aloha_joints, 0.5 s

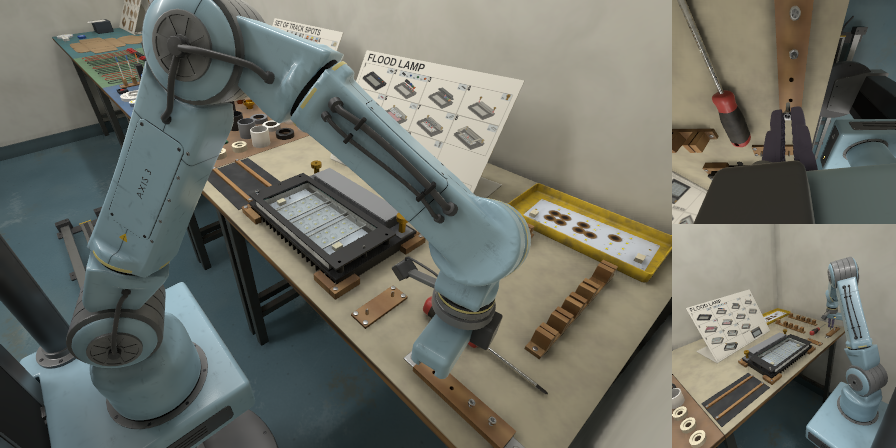R joints 21 27 -35 105 1 63 -2, 384 -344 62, 0 0 -100, -98 -21 0, 8. Torso joints 336. Base. Camera 99 -479 499, 48 63 -61, 78 -63 -3
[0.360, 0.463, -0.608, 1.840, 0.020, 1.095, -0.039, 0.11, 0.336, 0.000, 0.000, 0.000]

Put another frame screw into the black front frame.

[0.054, 0.308, -0.628, 1.978, -0.074, 1.081, 0.280, 0.00, 0.336, 0.000, 0.000, 0.000]
